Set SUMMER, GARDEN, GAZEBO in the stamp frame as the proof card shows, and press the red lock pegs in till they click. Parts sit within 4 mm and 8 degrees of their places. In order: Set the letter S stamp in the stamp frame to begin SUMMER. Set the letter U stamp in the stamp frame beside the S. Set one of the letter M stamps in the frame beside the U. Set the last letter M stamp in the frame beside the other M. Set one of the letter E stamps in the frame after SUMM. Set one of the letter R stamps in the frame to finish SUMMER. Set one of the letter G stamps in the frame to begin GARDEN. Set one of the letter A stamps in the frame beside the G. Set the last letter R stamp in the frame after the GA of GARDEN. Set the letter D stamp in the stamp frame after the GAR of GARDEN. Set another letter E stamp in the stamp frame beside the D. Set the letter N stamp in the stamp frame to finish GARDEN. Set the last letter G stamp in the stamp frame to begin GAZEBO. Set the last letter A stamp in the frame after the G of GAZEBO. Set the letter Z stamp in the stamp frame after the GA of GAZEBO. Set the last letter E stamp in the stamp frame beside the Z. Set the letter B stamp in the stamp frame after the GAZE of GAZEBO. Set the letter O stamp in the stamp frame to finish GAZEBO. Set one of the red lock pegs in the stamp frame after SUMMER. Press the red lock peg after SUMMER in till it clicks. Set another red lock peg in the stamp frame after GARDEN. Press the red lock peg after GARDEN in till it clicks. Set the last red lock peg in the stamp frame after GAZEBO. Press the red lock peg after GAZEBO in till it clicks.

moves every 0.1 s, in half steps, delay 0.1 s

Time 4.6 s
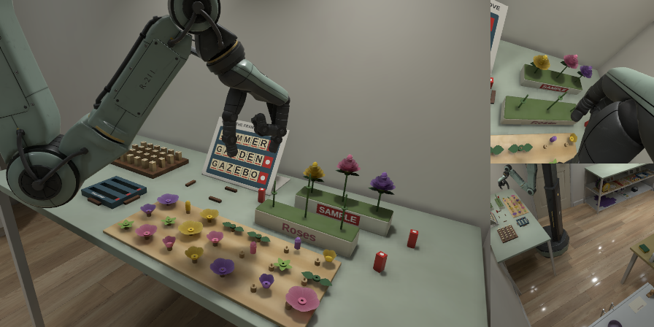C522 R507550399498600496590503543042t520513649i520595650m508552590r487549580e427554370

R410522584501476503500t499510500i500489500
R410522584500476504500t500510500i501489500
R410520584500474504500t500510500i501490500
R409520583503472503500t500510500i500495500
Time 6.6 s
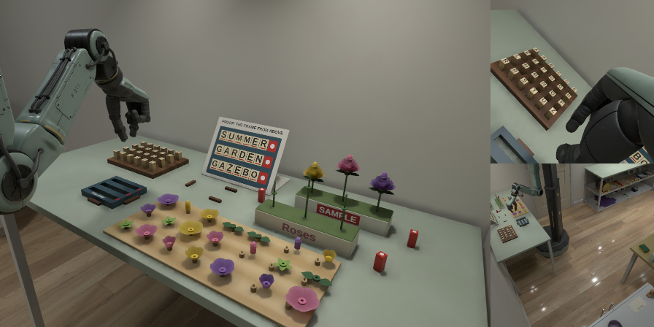C522 R424567465500600500532500595009t519536649i521576650m508553590r487548580e406556364

R497514512499506502500
R491532529497510501500
R483540552498512499500
R474542570500514500500
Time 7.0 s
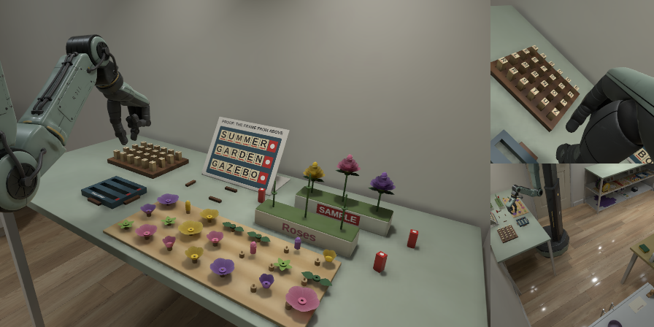C522 R422572472500600499538501593009t519536649i521576650m508553590r487548580e407556368

R469544587502514501500
R464546598504514500500
R464544598505514498500
R465542590505514498500
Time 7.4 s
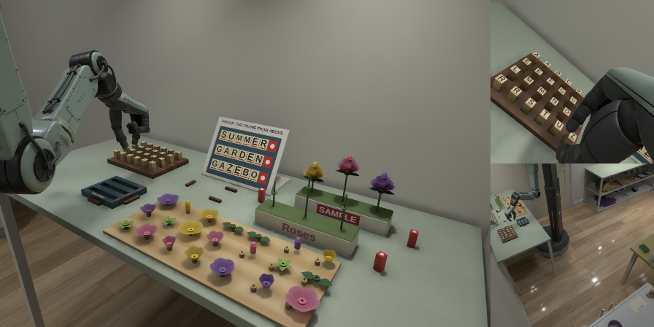C522 R415582492500600500548500588009t519536649i521576650m508553590r487548580e406554382

R469538576504512500500
R475534559504512500500
R486532540503512497500
R491528524503510499500
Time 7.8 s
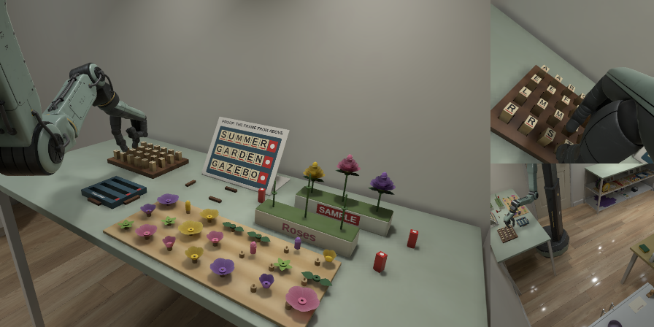C522 R409590505501600501556498583009t519536649i521576650m508553590r487548580e404552393

R495516511503506499500
hold
hold
hold
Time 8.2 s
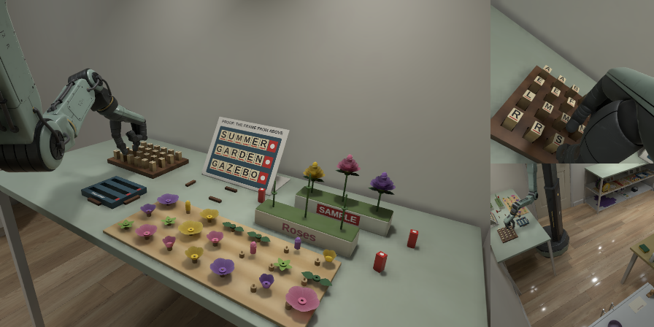C522 R409592507502600502558497581009t519536649i521576650m508553590r487548580e403552394

R497508501
R496516505
R496522505
R497522503
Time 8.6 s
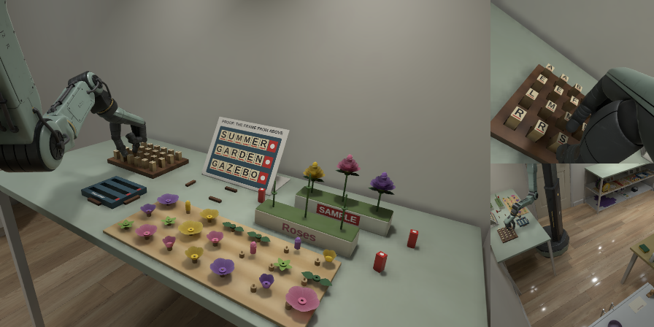C522 R408596507502600502558497581009t519536649i521576650m508553590r487548580e403552394

R497518501
R500512500
R500506500
hold
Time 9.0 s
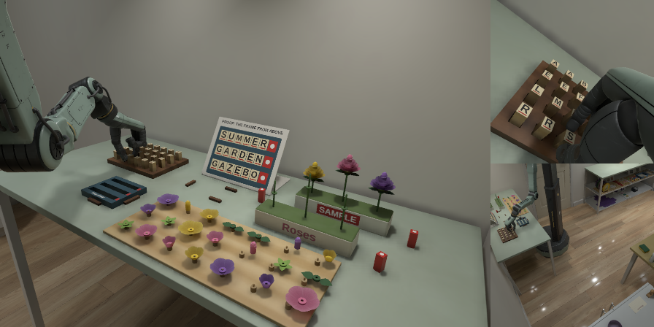C522 R408599508502600502558497581009t519536649i521576650m508553590r487548580e403552394

R500500500
hold
Rt500502500i500498500
Rt500505500i500495500
Rt500505500
Rt500505500i501495500
Rt500501499i500497499
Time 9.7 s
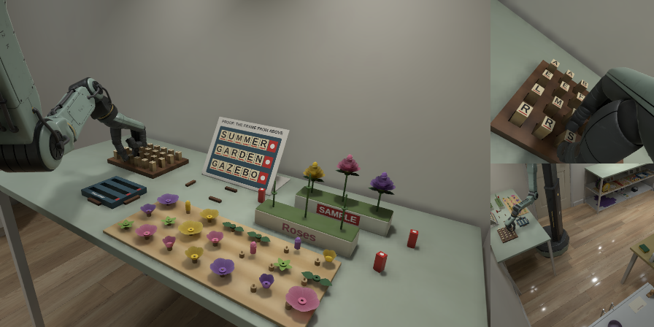C522 R408599508502600503558497581004t519539649i521572650m508553590r487548580e403552394

Rt500507498i501492497m500500498r500500498
Rt501512496i502487495m500499496r500500496
Rt501515496i502487496
Rt502515496m500500496r500500496
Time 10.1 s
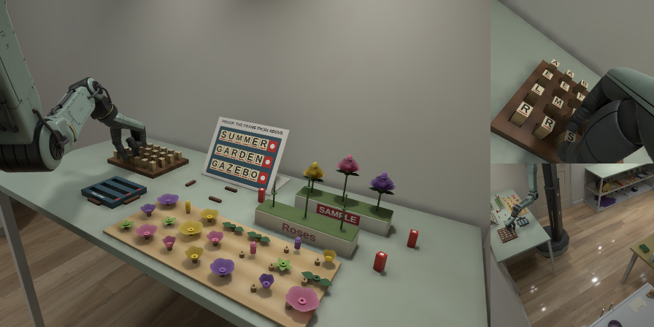C522 R408599508502600503558497581002t519540648i521570650m508552588r487548578e403552394

R500494500t502514496m500500496r500500497
R500488500i502486495m500500496r500500497
R500482500m500500496r500501497
R500476500
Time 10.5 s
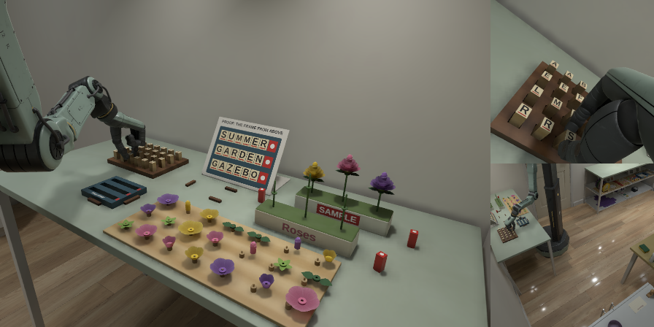C522 R408597508502600503558497581001t519541648i521571650m508552583r487548574e403552394

R500466500m500500496r500501497
R500462500
R501468498m500501497r500501497
R501478498
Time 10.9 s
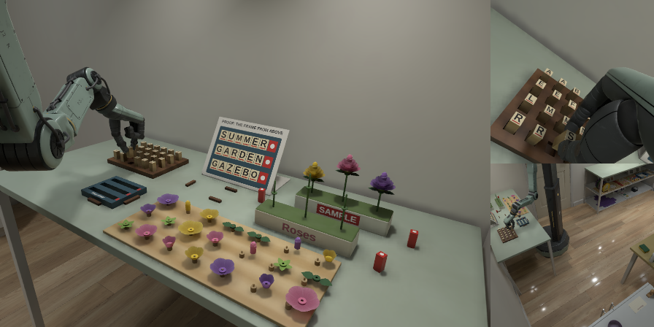C522 R408590508502600503558497581001t519541648i521570650m508552578r486550570e403551395

R500488500
Ri502487496m500501499r500501499
hold
hold
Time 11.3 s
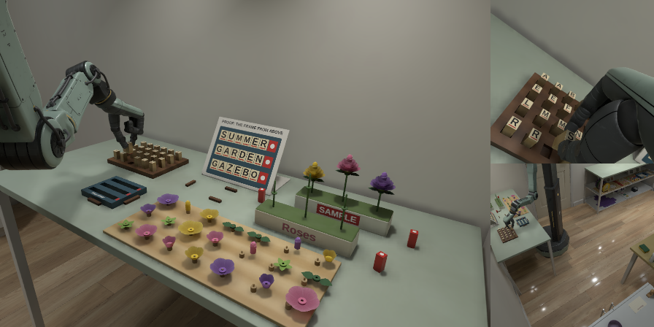C522 R408588507502600503558497581002t519541648i521570650m508554576r486551568e403551396

R499488488502500501500
R498478475504500502500
R499482453
R499492436503500499500
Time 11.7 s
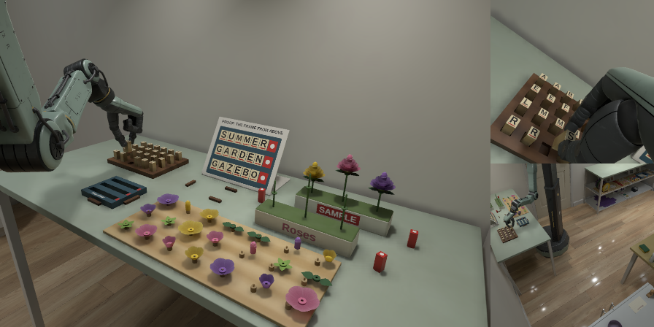C522 R407585505501600504558496581002t519541648i521571650m508554576r486551567e403552393

R499506420500502500500
R501516412
R502522415496500498500
R502524424
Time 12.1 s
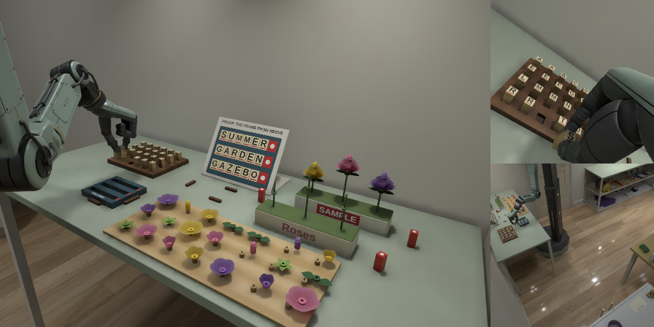C522 R407586486501600505559495581002t519541648i521571650m508554576r486551567e405555373

R503524437496500500500
R501524450
R500524467497498501500
R499522478
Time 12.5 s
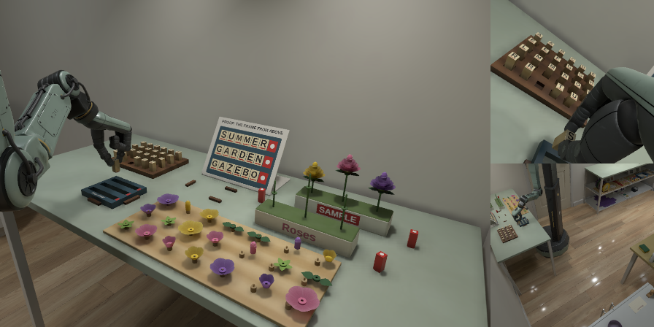C522 R408591474502600503558497581002t519541648i521571650m508554576r486551567e407556363

R501512489
hold
hold
hold
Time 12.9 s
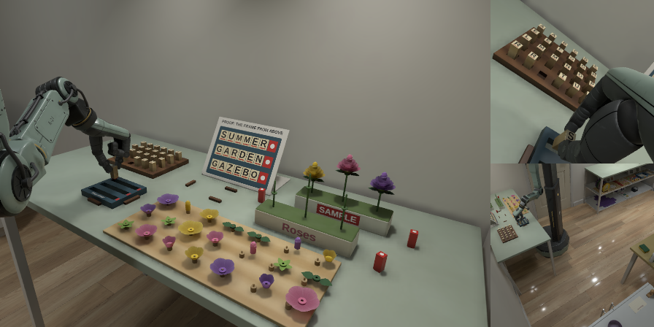C522 R408594471501600502558497582002t519541648i521571650m508554576r486551567e408555359

R497502501500502500500
R494504504501504498500
R491504505499506497500
R493506506499506497500
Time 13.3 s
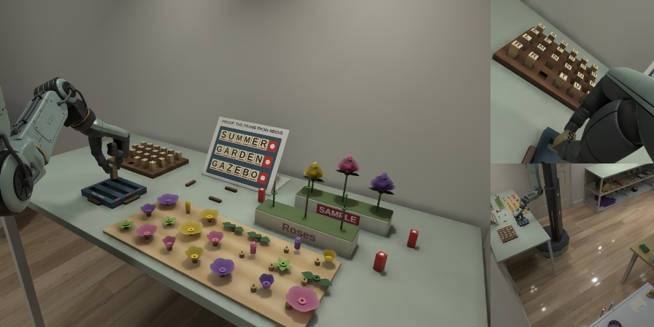C522 R407594471502600502559497580002t519541648i521571650m508554576r486551567e408555360

R497508503t503513496
R500512500
R502512501
R500510500
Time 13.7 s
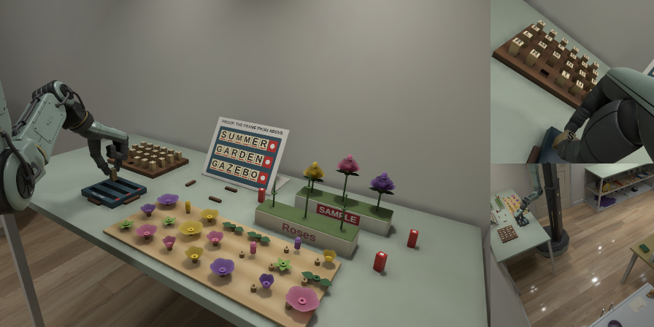C522 R406597472503600502561497579002t520541648i521571650m508554576r486551567e408556361

R500510500
R500512500
R500512500
R500510500
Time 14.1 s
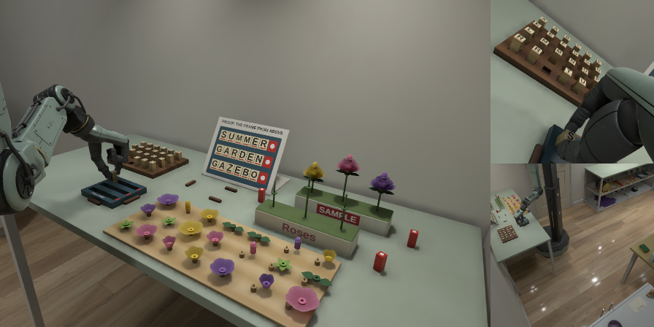C522 R407599472503600502561497579002t520541648i521571650m508554576r486551567e408555361

R500506500
hold
hold
Rt501508498i501492498
Rt500501500i500499500
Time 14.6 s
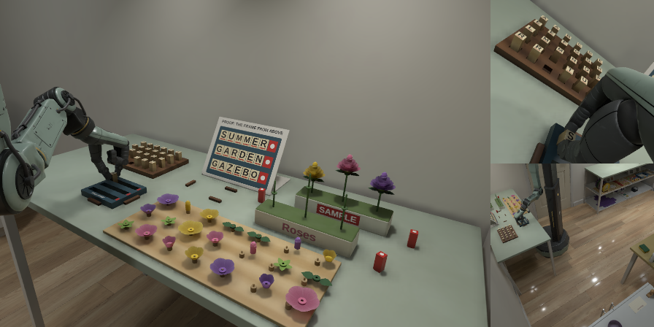C522 R406600472503600502561497579002t520541648i521571650m508554576r486551567e408555361

Rt500499500i500501500
hold
Rt500499500i500501500
hold
Rt500497500i499503500
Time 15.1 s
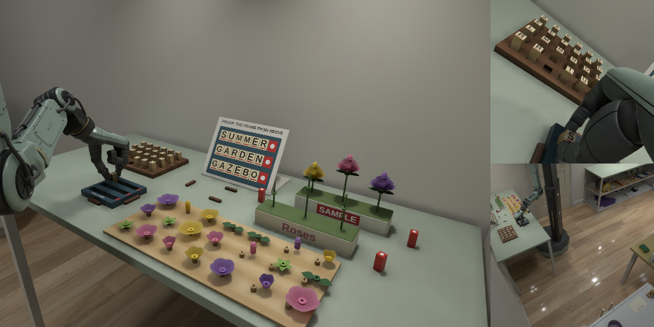C522 R406600472503600502561497579005t520539649i521572651m508554576r486551567e408555361

Rt501496499
Rt501498500i500503500m500499502r500499502
Rt500499500m500501505r500498506
Rt499501500m500500506r500499506
